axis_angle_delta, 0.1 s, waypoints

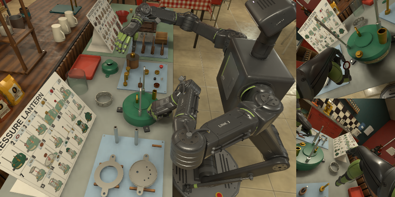R 565 -187 252, 16 35 -92, 36 85 39, 96, tips 15 -12 123, 21 106 124, 4 106 125, -13 107 122, -28 104 102. L 380 106 92, 2 1 -100, -100 -7 -2, 15, tips 17 -25 107, 18 -66 108, 6 -44 64, -10 -42 58, -22 -41 52. Base. Camera 408 705 808, 3 -71 -71, -99 -9 5

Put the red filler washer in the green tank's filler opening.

right position: -0.1 0.0 0.0; rotation: 0.10 -0.92 0.38 0.2; thumb: 0.0 0.0 0.0; ring: 0.0 0.0 0.0; little: 0.0 0.0 0.0
left position: 1.6 -2.7 1.1; rotation: 0.08 0.28 -0.96 0.8; gripper: 0.1; thumb: 0.0 -0.3 -0.2; index: 0.1 0.5 -0.2; middle: 0.0 0.0 0.0; ring: 0.0 0.1 0.1; little: 0.1 0.0 0.1
base: 0.0 0.0 0.0
